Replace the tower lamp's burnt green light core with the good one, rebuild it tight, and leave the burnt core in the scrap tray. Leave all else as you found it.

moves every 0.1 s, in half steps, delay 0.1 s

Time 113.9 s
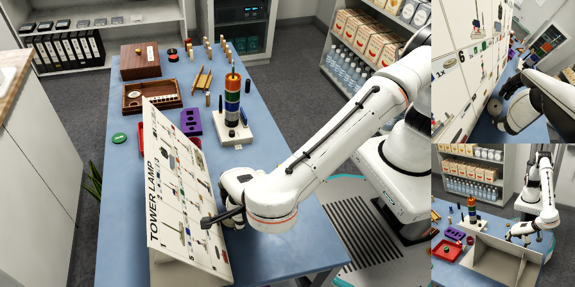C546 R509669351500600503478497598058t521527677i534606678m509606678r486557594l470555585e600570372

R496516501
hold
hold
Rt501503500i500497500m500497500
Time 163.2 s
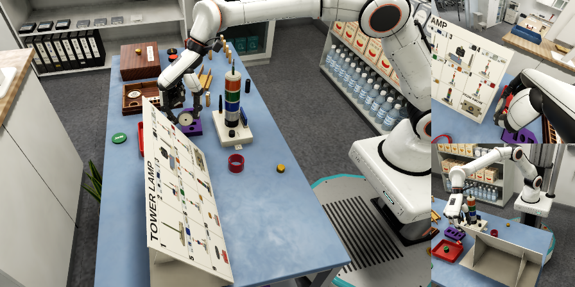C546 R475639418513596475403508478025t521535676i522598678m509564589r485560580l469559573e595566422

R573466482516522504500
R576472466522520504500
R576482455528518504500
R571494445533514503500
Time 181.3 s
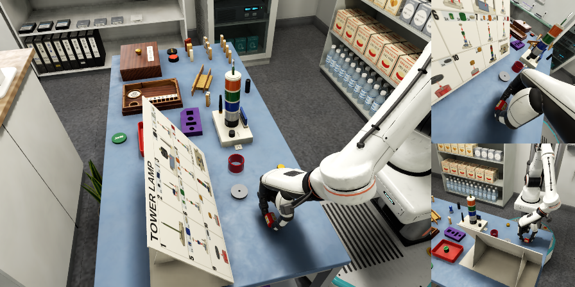C546 R534671348492598484457511589013t521543677i522591678m509564589r486560579l469560572e626550386

hold
hold
R499498502
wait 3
R501500503
hold
R501500503
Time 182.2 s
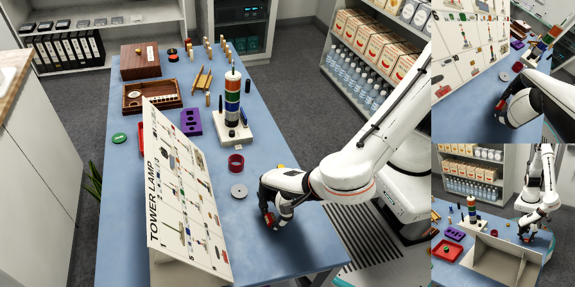C546 R534671349492598484457511589013t521543677i522591678m509564589r486560579l469560572e626550386

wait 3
R501500503
hold
hold
R502502501
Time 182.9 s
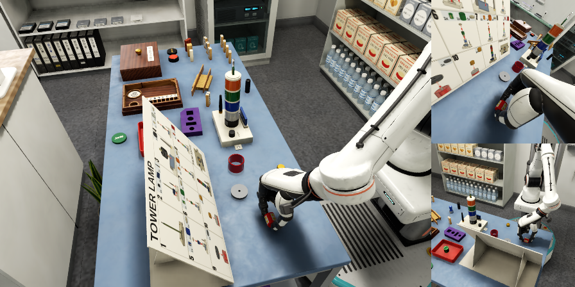C546 R534671349492598484456511589013t522543677i522591678m509564589r486560579l469560572e626550386

hold
hold
Rt502507498i501493498
Rt500502500i500498500
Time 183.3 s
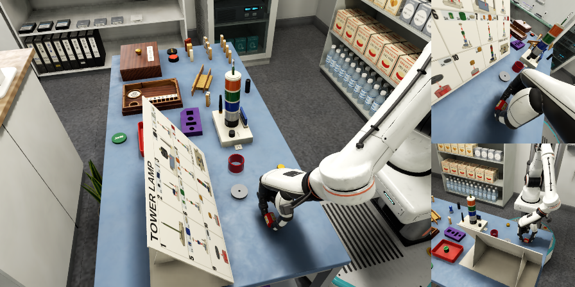C546 R534671349492598484457511589013t522543677i522591678m509564589r486560579l469560572e626550386

Rt500499500i500501500
Rt500499500i500501500
Rt500498500i500502500
Rt500497500i500503500
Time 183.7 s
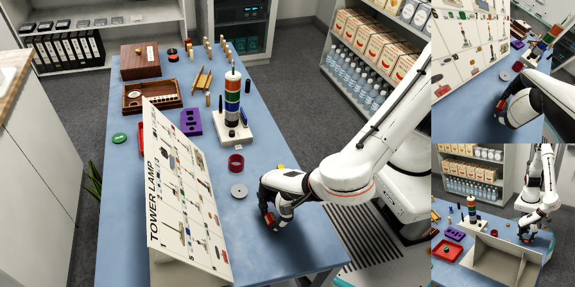C546 R534672349492598484457511589015t522541677i522592678m509564589r486560579l469560572e626550386

Rt500494500i500506500m500499502r500499502l500499502
Rt500494500i500508500m500500503r500496504l500500504
Rm500497511r500498508l500498505
Ri499505500m500497511r500499506l501497508
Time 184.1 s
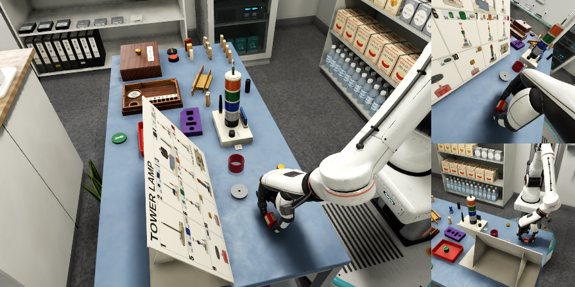C546 R534672349492598484457511589024t522535677i522598678m510563594r486557584l468559576e626550386

Ri499504500m499499510r500500504
Ri499503500m499502505r500500503l501500503
Rm500501503r500500503l501500502
Ri499500500m500500502r500500503l501500502
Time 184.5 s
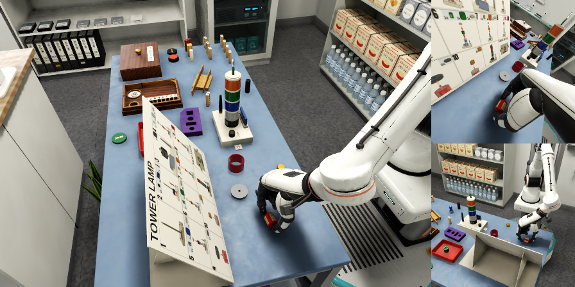C546 R534671349492598484456511589025t522535677i521601678m509562604r486557590l469557582e626550386

Rm500500502r500500503
R501496503i500499500r500500503l500499502
R501476503
R499452502500498500500i500498500
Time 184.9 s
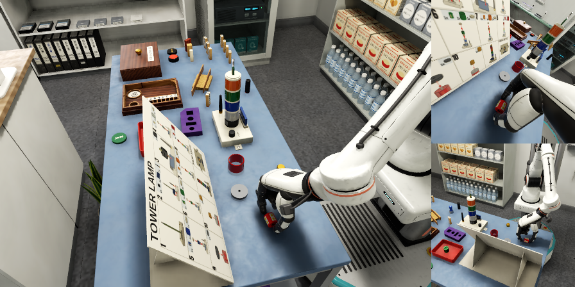C546 R534670349492598484456511589025t522535677i521601678m509562605r486557593l470555585e627550387

R499442502498490499500i500497500
R501452503496482499500
R501470504494474500500
R501484504492468499500
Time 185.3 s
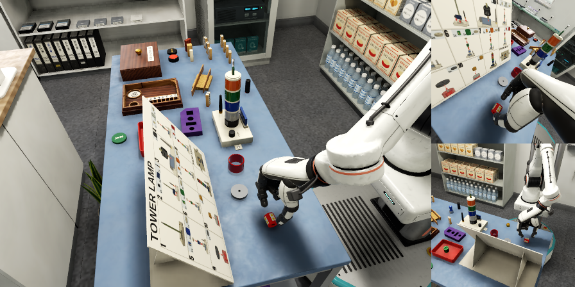C546 R534660349494598481448513584024t522535677i521599678m509562605r486557593l469555585e631548391

R500490506492464499500
R500492506492464499500
R501492504489464500500
R499492504489464500500
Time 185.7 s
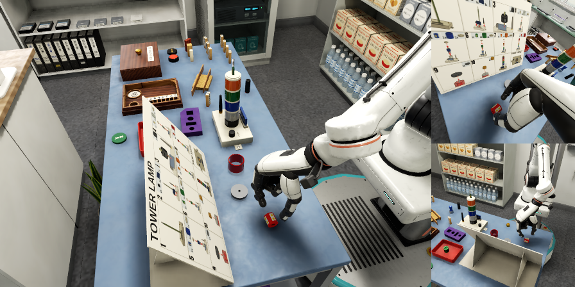C546 R534659349501597475427518566024t522535677i521599678m509562605r486557593l469555585e637546397

R501492504492466499500
R501492504492466499500
R501494504489464502500
R500496506486466503500
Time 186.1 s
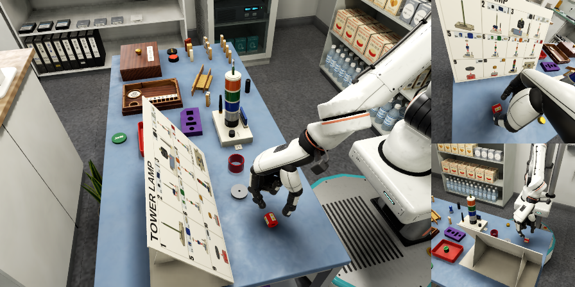C546 R534657349510594469411522539024t522535677i521599678m509562605r486557593l469555585e642544402

R499500508485468505500
R498502510485470507500
R500504511486474510500
R499504508486480510500
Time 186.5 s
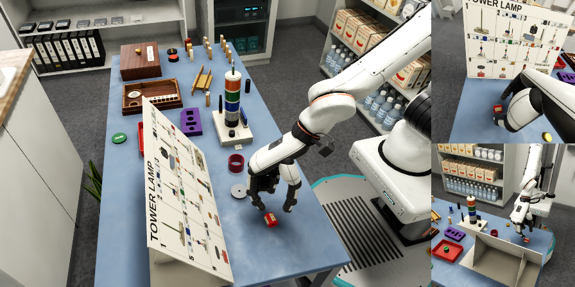C546 R534658350513592462403520515024t522535677i521599678m509562605r486557593l469555585e644544404

R499504508486482508500
R499506508486482508500
R501506509487482506500
R501506509487482506500
